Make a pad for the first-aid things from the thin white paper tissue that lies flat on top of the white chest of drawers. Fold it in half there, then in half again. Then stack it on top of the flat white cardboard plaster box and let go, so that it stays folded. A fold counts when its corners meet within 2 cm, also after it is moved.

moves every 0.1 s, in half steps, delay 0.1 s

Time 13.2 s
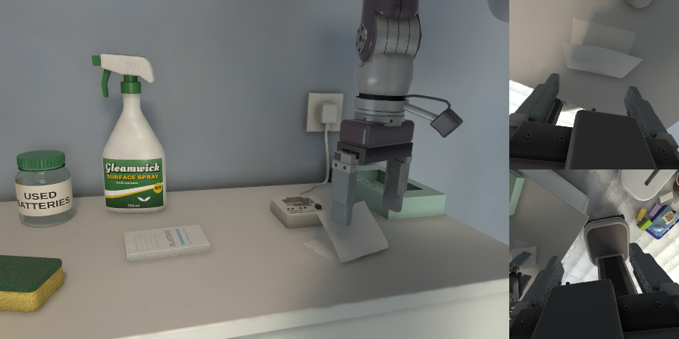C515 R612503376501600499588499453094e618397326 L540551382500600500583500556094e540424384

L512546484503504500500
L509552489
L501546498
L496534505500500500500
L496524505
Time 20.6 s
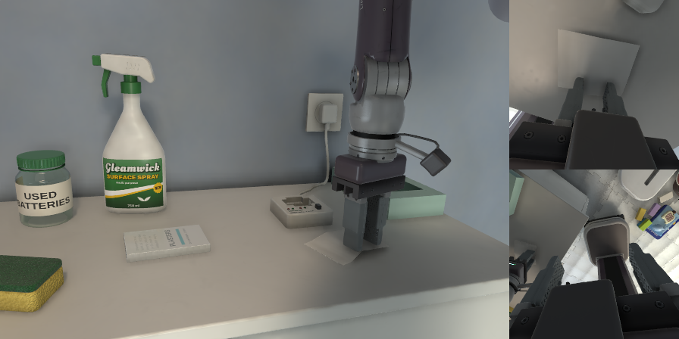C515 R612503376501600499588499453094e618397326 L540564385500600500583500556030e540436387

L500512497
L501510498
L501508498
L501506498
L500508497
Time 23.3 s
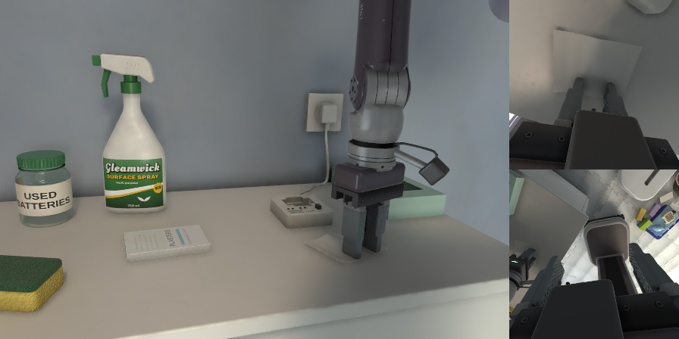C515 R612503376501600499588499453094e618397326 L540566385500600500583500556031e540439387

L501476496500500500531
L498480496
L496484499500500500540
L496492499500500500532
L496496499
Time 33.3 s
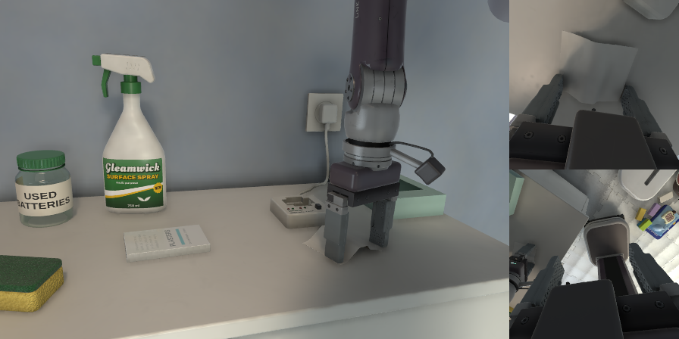C515 R612503376501600499588499453094e618397326 L538566385500600501582500557085e539439387

L501496498
L501496498
L500492497
L501486496500500500497
L502482494
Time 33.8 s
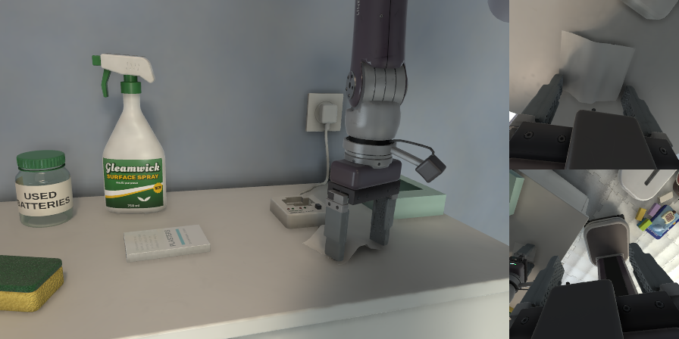C515 R612503376501600499588499453094e618397326 L538565385500600501582500557084e539438387

L503484492500500500491
L503486490
L503490490
hold
hold
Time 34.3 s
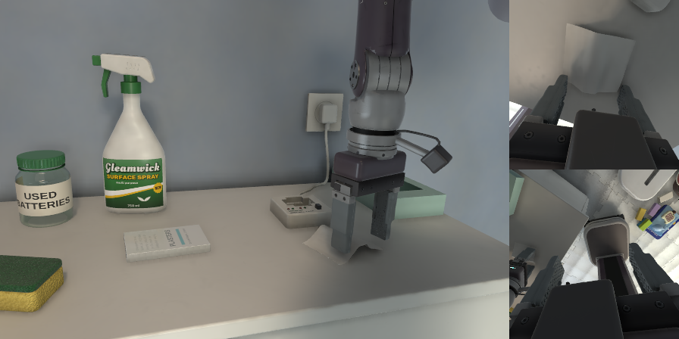C515 R612503376501600499588499453094e618397326 L539562384500600501582500557072e539435386

hold
L494498505498504499522
L487498510498506499500
L487502510
L489508507
L496514502
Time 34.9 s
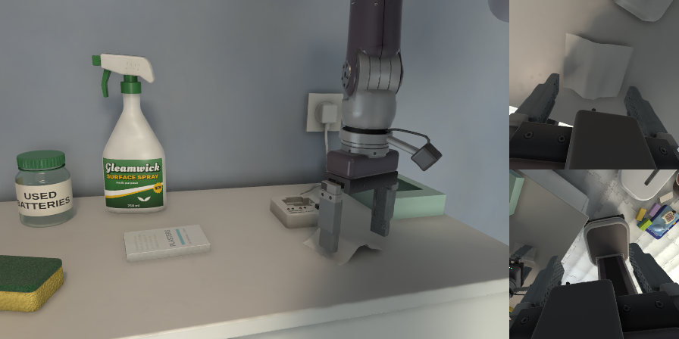C515 R612503376501600499588499453094e618397326 L537562386501600500584500555094e537435386

L500516500
L501514498
L501512498
L501508498
hold
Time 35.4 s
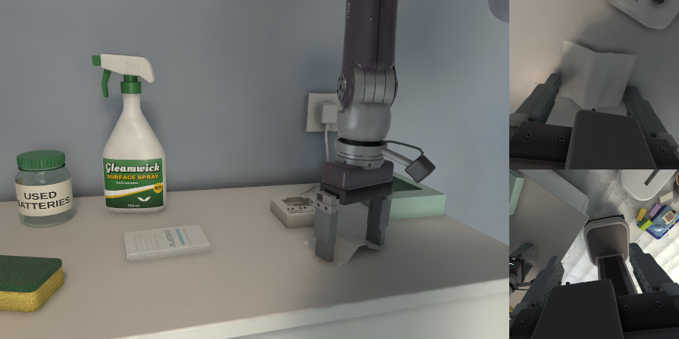C515 R612503376501600499588499453094e618397326 L536567386500600500584500555094e537439387

hold
hold
hold
L500500497500500500490
hold
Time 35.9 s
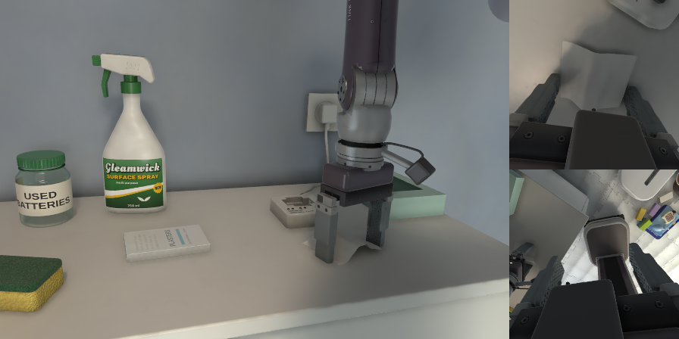C515 R612503376501600499588499453094e618397326 L536567386500600499584500555094e537440387

hold
hold
hold
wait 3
L502500497500500500490
L502500497500500500490
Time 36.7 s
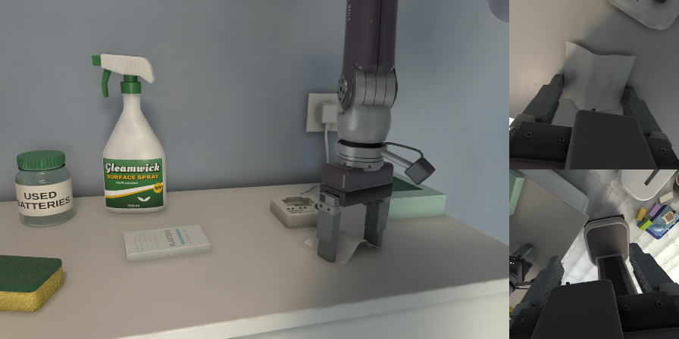C515 R612503376501600499588499453094e618397326 L536567386500600499584500555084e537440387

L501500496500500500490
L500500497500500500497
hold
hold
hold
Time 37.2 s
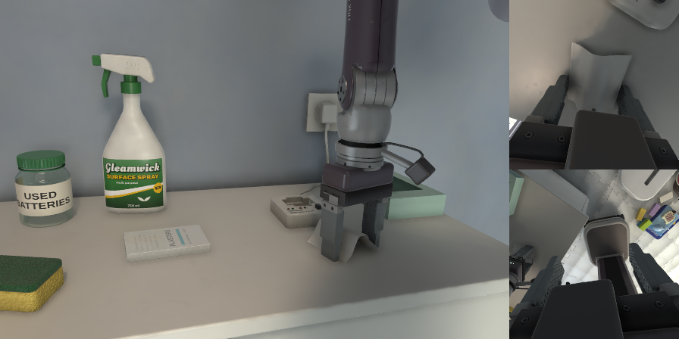C515 R612503376501600499588499453094e618397326 L536567386500600499584500555071e537440387

hold
hold
L500500497500500500490
L500500497500500500490
L501500498500500500490
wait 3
L500500497500500500495
hold
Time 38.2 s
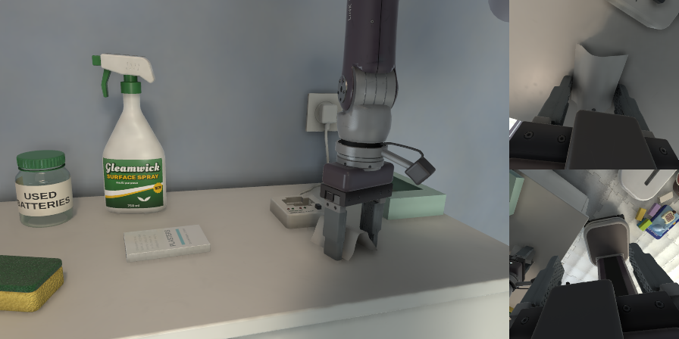C515 R612503376501600499588499453094e618397326 L536567386500600499584500555060e537440387

hold
hold
L501500498500500500490
L501500498500500500490
L501500496500500500497
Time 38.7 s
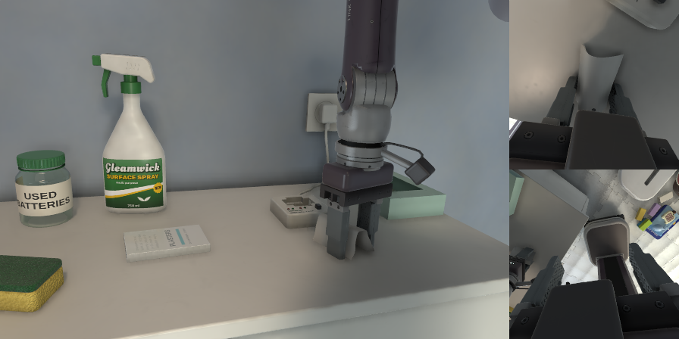C515 R612503376501600499588499453094e618397326 L536567386500600499584500555048e537440387

hold
hold
L501500498
L501500498500500500490
hold
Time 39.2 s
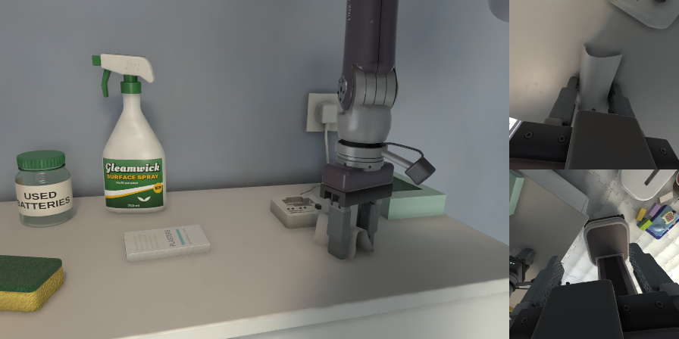C515 R612503376501600499588499453094e618397326 L536567386500600499584500555035e537440387

L500500497500500500497
hold
hold
hold
L501500498500500500490
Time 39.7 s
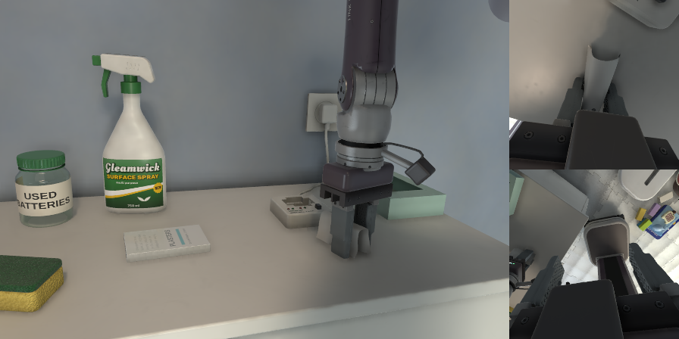C515 R612503376501600499588499453094e618397326 L536567386500600499584500554032e537440387

L501500498500500500490
hold
hold
L501500498500500500490
L501498498500500500490
L500498497
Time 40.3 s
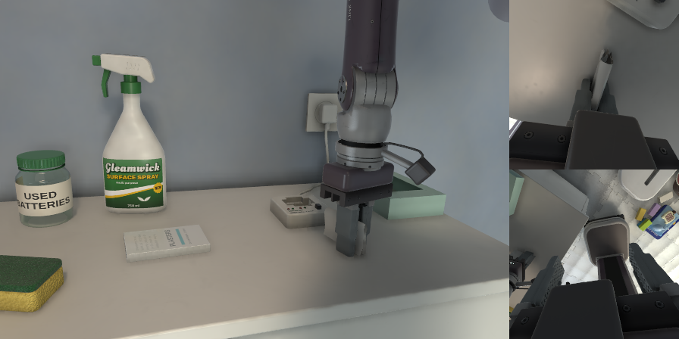C515 R612503376501600499588499453094e618397326 L536567386500600499584500555012e537440387

hold
L500498497500500500494
hold
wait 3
L501496498
hold
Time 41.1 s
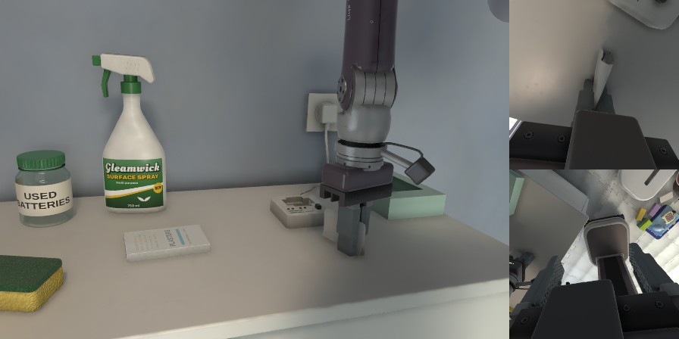C515 R612503376501600499588499453094e618397326 L536567386500600499584500554007e537440387

hold
hold
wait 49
L501498498502500501515
hold
hold
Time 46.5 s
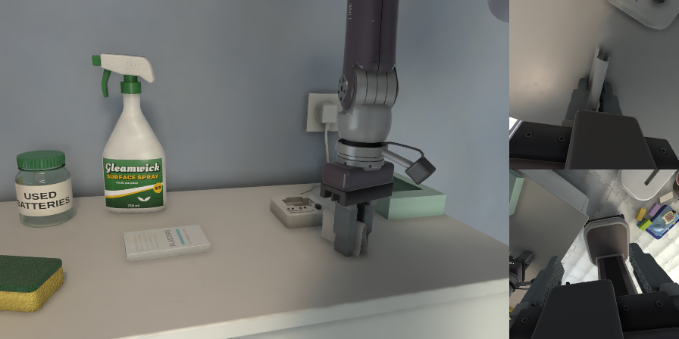C515 R612503376501600499588499453094e618397326 L536567386500600500584500555022e537439387

hold
L500498497500500500526
hold
hold
hold
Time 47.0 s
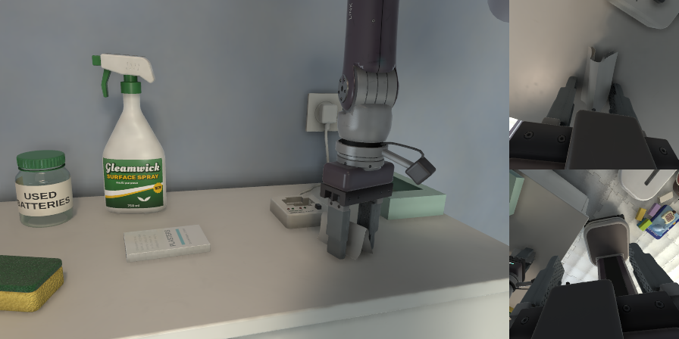C515 R612503376501600499588499453094e618397326 L536567386500600500584500554048e537439387

L501498498500500500526
hold
hold
hold
L500496497501500498514
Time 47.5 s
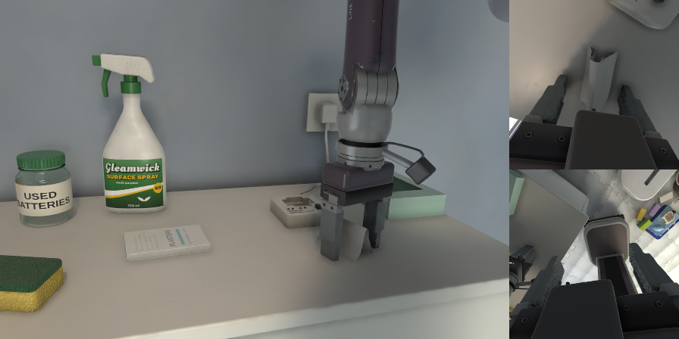C515 R612503376501600499588499453094e618397326 L536567386500600500584500554074e537439387

L500494497
L501490498
L500486500
L496480505500500500496
L493478509
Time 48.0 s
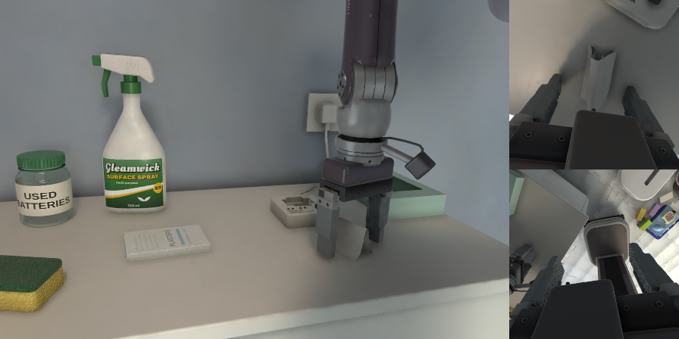C515 R612503376501600499588499453094e618397326 L536565387501600500584500554088e536438386

L490480513500500500490
L489486514
L491492511
hold
hold
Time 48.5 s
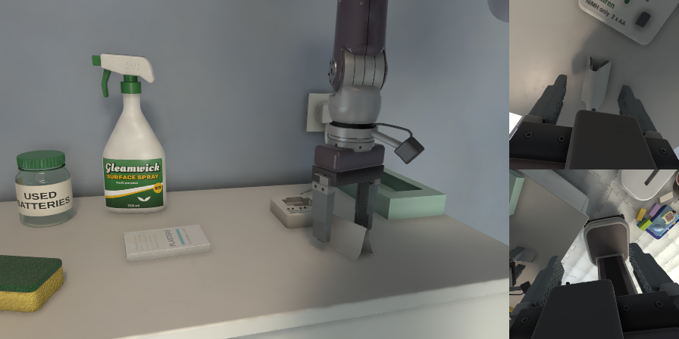C515 R612503376501600499588499453094e618397326 L533561390501600500584500554074e534434386

hold
hold
L498496496500490503474
L496496495500484503460
L499498494500488500467
hold
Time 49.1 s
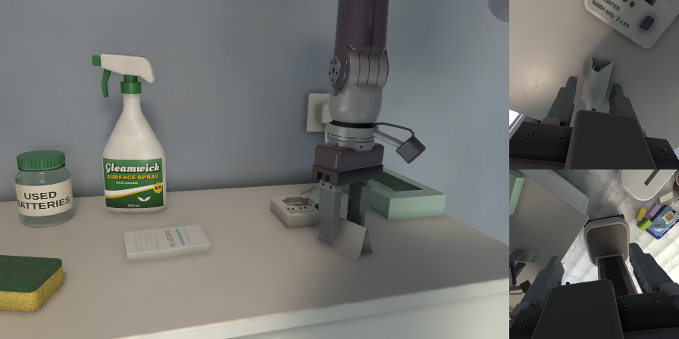C515 R612503376501600499588499453094e618397326 L533561390499600500580501559035e534434386

hold
hold
L500498500502500501486
hold
L501496498500500500492
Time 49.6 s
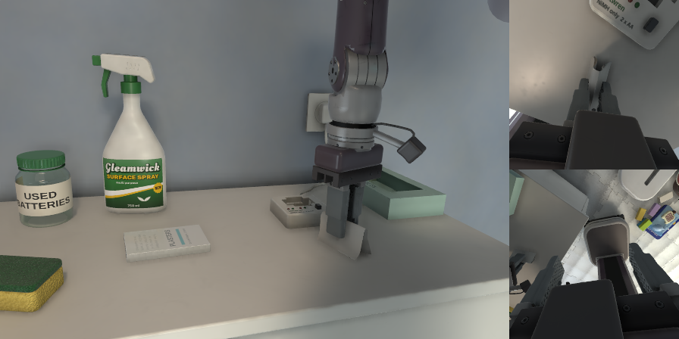C515 R612503376501600499588499453094e618397326 L533561390500600500579500561016e534434386

hold
L500494497500500500497
hold
hold
L501496498
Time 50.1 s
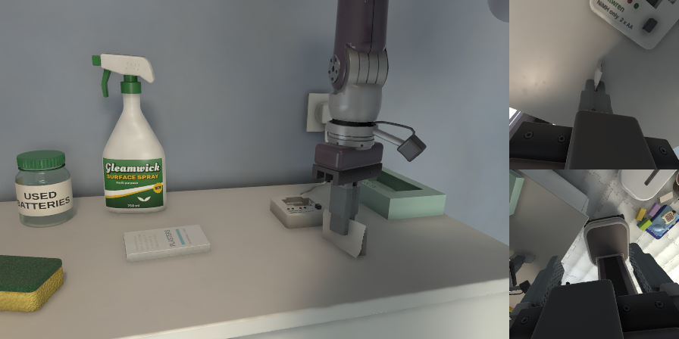C515 R612503376501600499588499453094e618397326 L533561390500600500579500561002e534433386

hold
hold
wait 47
L501494498
hold
hold
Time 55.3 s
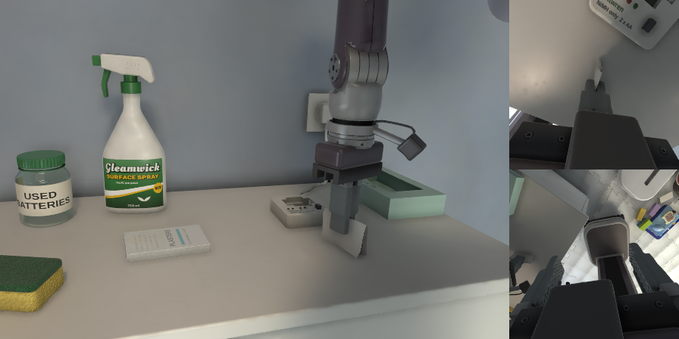C515 R612503376501600499588499453094e618397326 L533560390500600500579501561002e534433386

L501498496
hold
hold
L501496498506500495500
L505492496511500489500e480496487
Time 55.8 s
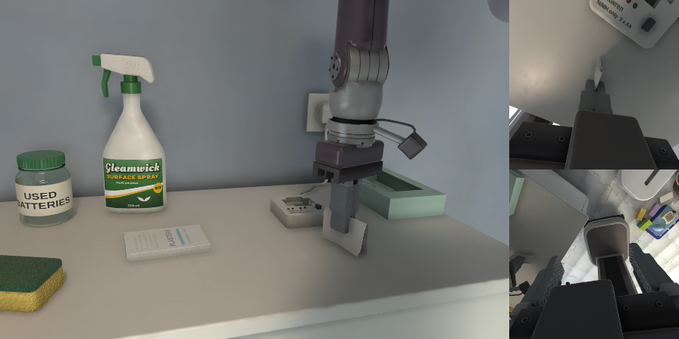C515 R612503376501600499588499453094e618397326 L533560390499600500579501561002e534433386

L509490495512500484500e475496486
L512490494513500480500
L513488493518502474500
L518490494522502472500
L519494495523500470500
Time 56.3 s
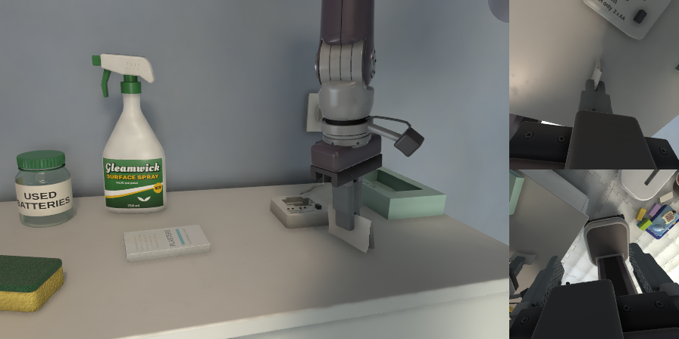C515 R612503376500600499588499453094e618397326 L536558389516598512578480560002e526432384

L520496498523500470500
L520496498523500470500
L520498498523500470500
L518502499522500472500
L516506502521500473500
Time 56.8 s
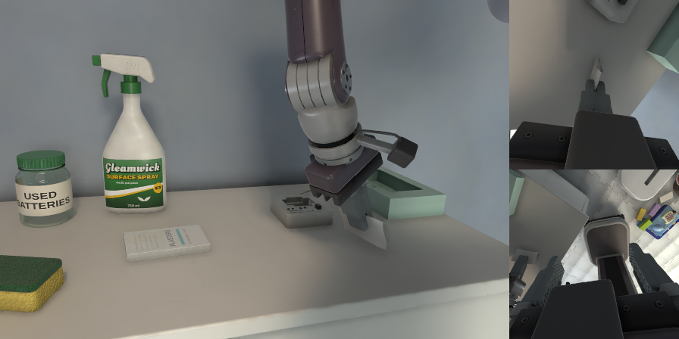C515 R612503376500600499588499453094e618397326 L541557389541585532567448552002e513439380

L516508502522500474500
L508510499518500481500
L498514493
L490518487502500497500
L485520483
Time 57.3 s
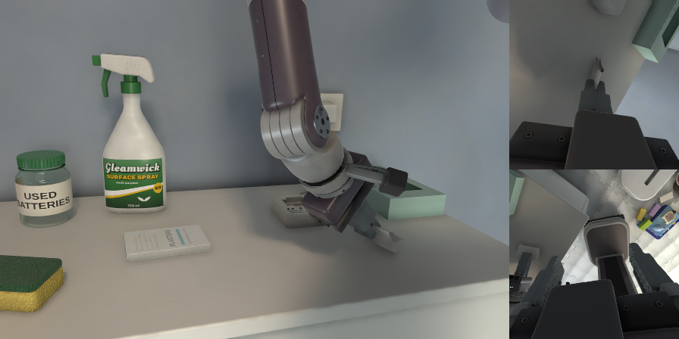C515 R612503376501600499588499453094e618397326 L544560389556570544556429543002e504451376

L481516485
L481512482
L484508485
hold
hold
